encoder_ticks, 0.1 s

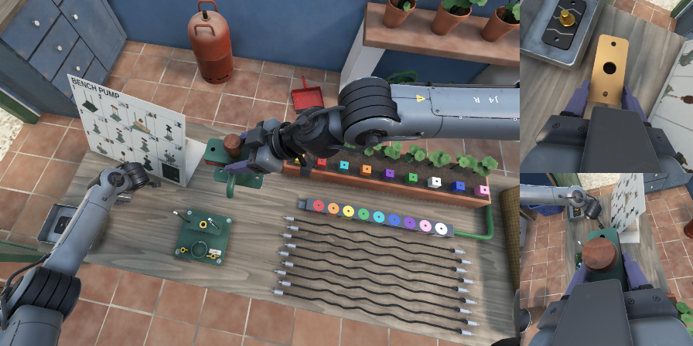R joints 93 47 -100 124 -35 -9 95, 456 -12 384, 29 67 -69, 92 -39 0, 60. L joints 38 28 -52 52 -36 -73 143, 563 421 46, 13 61 -78, 98 -21 0, 59. Torso joints 594. Base. Camera 214 -12 881, 35 -8 -93, -21 -98 0
3101,2582,907,3458,1645,1942,3123,60,2481,2368,1456,2644,1643,1212,3679,59,594,0,0,2048

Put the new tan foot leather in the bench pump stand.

3101,2587,910,3460,1650,1945,3122,50,2462,2431,1486,2771,1551,1192,3697,50,595,0,0,2048
